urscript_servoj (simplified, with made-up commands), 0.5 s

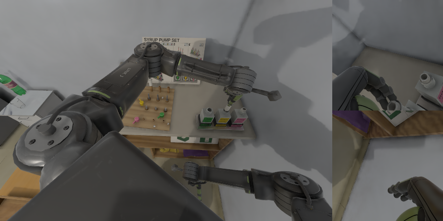R joints 56 2 -125 93 -135 94 -83, 241 -77 686, -36 -56 -75, 91 -4 -40, 96, tips 15 -12 123, 21 106 124, 4 106 125, -13 107 122, -28 104 102. L joints 86 21 -92 95 47 -79 84, 562 33 990, 5 -2 -100, -99 -9 -4, 12, tips 16 -31 124, 24 -61 126, 6 -56 124, -10 -43 56, -22 -41 51. Torso joints 461. Base. Head 37 53. Camera 82 45 1421, 47 36 -80, 61 -79 0
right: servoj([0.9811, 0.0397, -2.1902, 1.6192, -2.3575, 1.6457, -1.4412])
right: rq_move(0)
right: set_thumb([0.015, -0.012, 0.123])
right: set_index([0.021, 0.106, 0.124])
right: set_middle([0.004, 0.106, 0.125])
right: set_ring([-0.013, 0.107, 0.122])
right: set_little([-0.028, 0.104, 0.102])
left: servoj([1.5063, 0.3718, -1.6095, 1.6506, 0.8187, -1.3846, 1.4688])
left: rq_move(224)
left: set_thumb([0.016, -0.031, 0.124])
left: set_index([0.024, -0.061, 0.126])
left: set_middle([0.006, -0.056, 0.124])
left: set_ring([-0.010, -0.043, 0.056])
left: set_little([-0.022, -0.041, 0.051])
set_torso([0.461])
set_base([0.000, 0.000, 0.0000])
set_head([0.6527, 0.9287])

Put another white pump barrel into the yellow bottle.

left: servoj([1.4809, 0.3733, -1.6104, 1.6320, 0.8144, -1.3587, 1.4648])
left: rq_move(255)
left: set_thumb([0.016, -0.042, 0.121])
left: set_index([0.023, -0.053, 0.123])
left: set_middle([0.006, -0.052, 0.122])
left: set_ring([-0.011, -0.043, 0.055])
left: set_little([-0.021, -0.041, 0.051])
set_base([0.000, 0.000, 0.0002])
